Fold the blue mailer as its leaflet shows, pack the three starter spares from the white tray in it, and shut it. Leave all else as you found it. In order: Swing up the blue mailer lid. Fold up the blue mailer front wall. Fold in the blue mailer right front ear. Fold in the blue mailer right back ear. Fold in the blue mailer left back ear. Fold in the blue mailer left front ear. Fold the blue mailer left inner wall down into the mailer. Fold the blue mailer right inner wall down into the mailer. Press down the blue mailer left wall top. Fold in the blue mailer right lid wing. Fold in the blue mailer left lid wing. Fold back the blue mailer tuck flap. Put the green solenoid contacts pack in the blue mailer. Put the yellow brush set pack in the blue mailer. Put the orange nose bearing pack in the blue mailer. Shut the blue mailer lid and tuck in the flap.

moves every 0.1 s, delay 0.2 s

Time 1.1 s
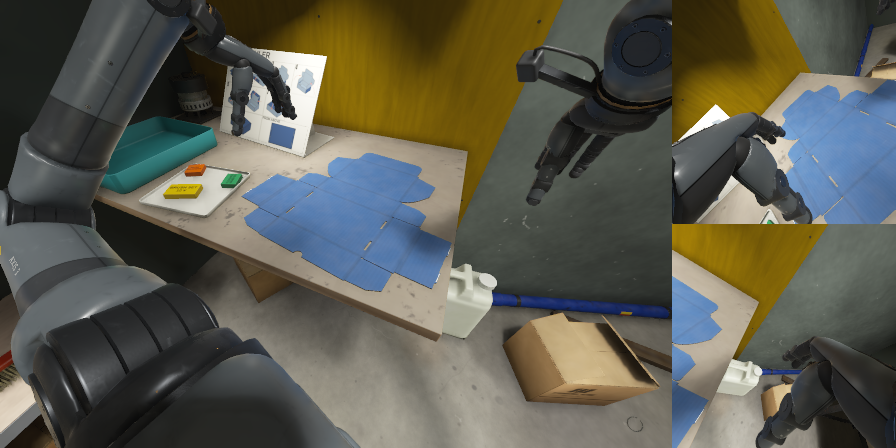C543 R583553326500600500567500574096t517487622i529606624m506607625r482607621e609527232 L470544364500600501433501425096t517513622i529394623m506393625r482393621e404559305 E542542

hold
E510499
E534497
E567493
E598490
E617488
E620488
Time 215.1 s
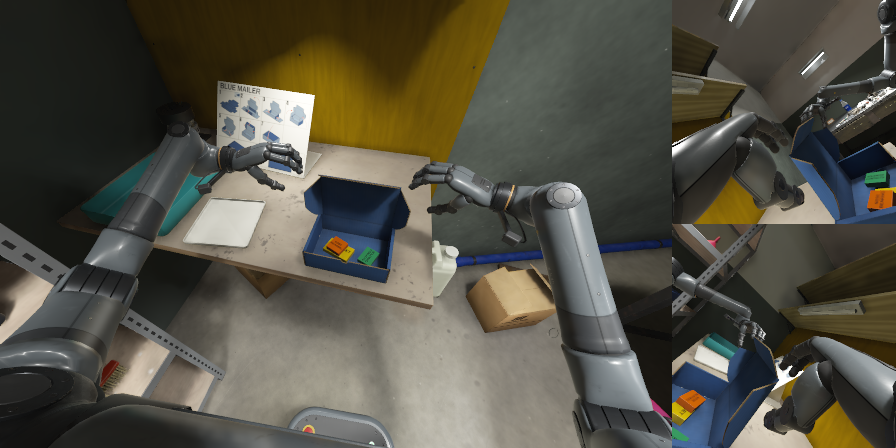C548 R555598355438567540443426536062t517507623i527586625m506586625r484586621e599611246 L478596375575567504434575497063t516493624i527414625m506414625r484414621e411592289 E508548

hold
hold
hold
R501500500
hold
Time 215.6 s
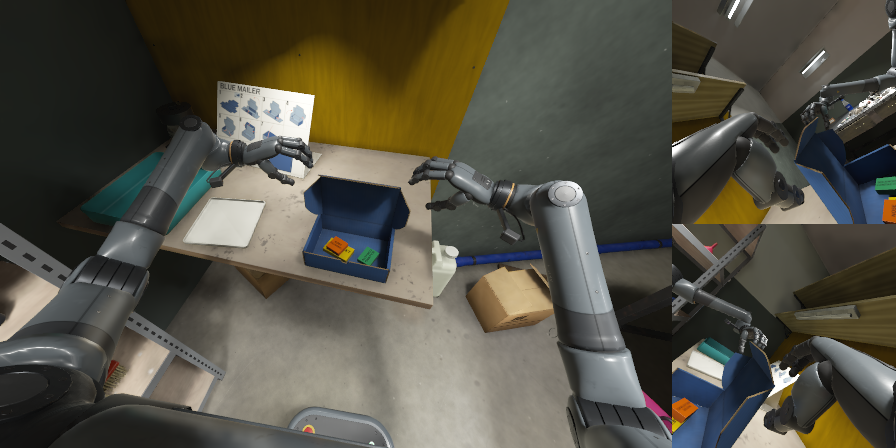C548 R555597355437567540444426536062t517507623i527586625m506586625r484586621e598611247 L478596376574567504433574496063t516493624i527414625m506414625r484414621e412592290 E508548

R501499499
hold
R500500500 L500500500
hold
hold
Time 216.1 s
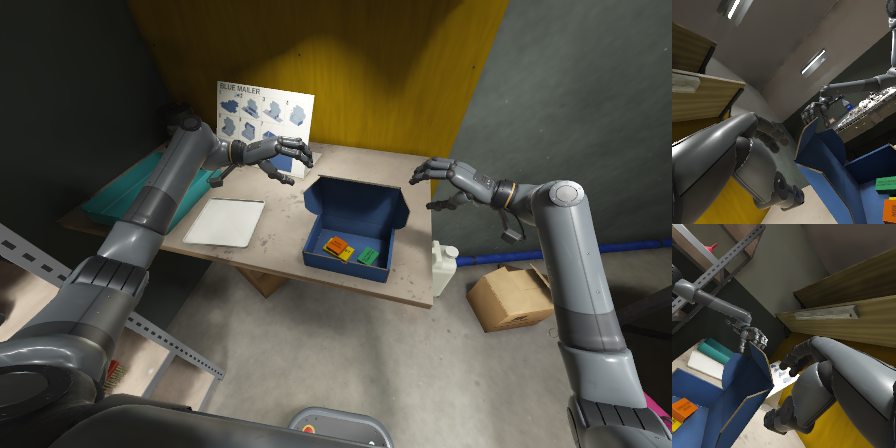C548 R556597355437567540444426536062t517507623i527586625m506586625r484586621e598611246 L478596376574567504433574496063t516493624i527414625m506414625r484414621e412592290 E508548

R491502502 L509502497
R481505504 L518505494e500504497
R477506504 L522507492e500505496
R477507504 L521507492
R478508503 L520508491
R479509500 L519509490
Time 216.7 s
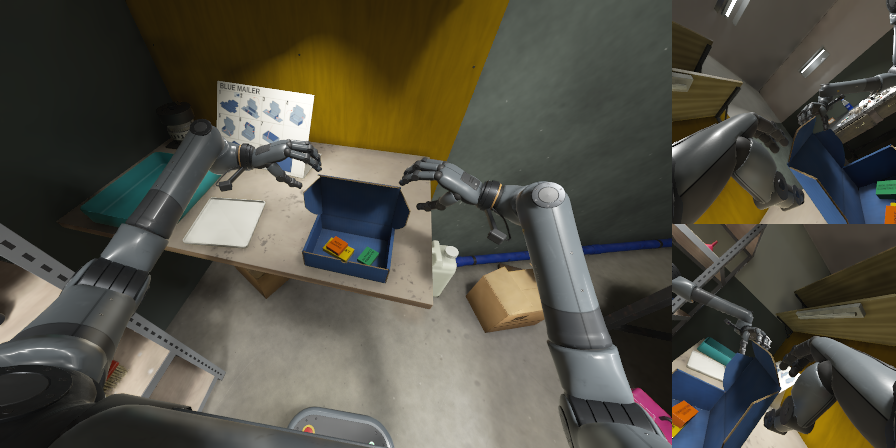C548 R548599357437567540444426536062t517507623i527586625m506586625r484586621e595613248 L486598373574567504433574496063t516493624i527414625m506414625r484414621e413594289 E508548

R481510495 L515510486
R482510489 L510510482t501499500
R486510485 L504509480
R489511482 L500510479
R492511480 L497511479t502497500
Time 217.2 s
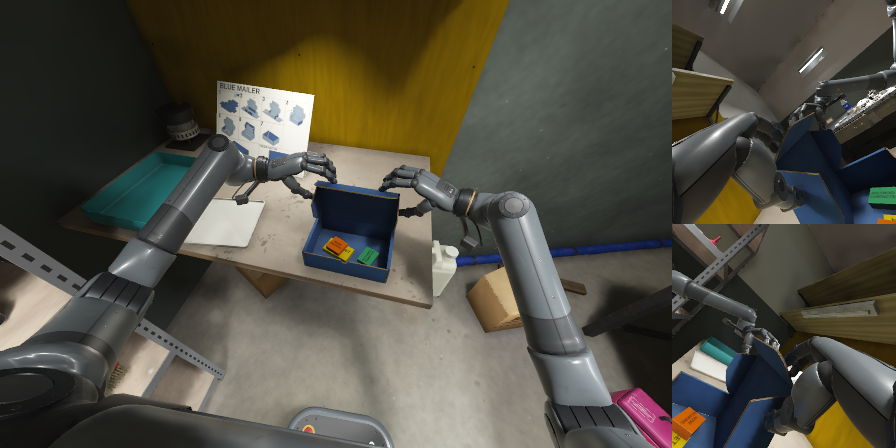C548 R537605354437567540444426536064t516506623i527586625m506586625r484586621e592616244 L494603366574567504433574496064t516494624i527414625m506414625r484414621e411599283 E508548

R493513478t502503501 L495512478500500500500
R494515476499500499500 L494515476e487505478
R495517475499500498500 L493517475500500502500
R495517477497500495500t501503500i500498500 L492517477499500506500t501497500i500502500
R496516480494500492500m500499500r500495500 L493515481499500510500
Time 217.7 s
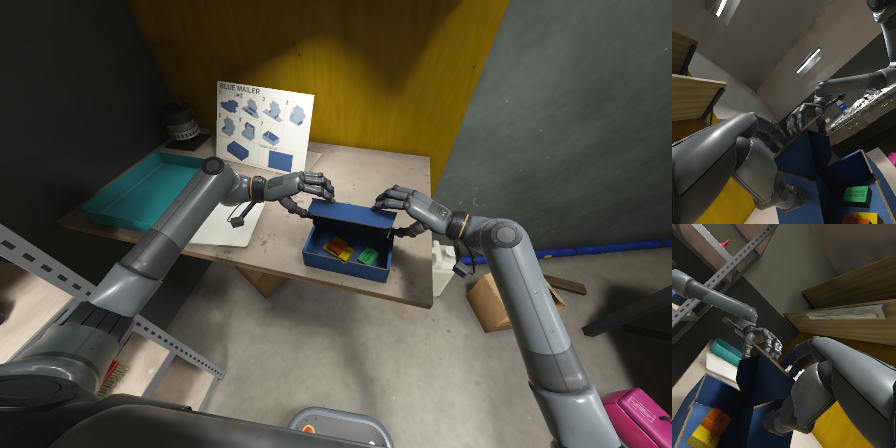C548 R533611342438568540443426537064t517507624i527587625m506586625r484586621e591619231 L491610354574567505433574496064t517493623i527413625m506414625r484414621e405602272 E508548

R498513483492499488500t500505500i500496500m500498500 L494513485499500514500i500503500
R499512486491499485500 L495511487499500517500
R499512488490500485500t500498500i500499500m500501500r500503500 L495512489499500519500t500500501
R498515488490501485500 L496514489499500519500t499501500i500503500
R497518488490500484500i500501500 L496517490499500518500t499502500
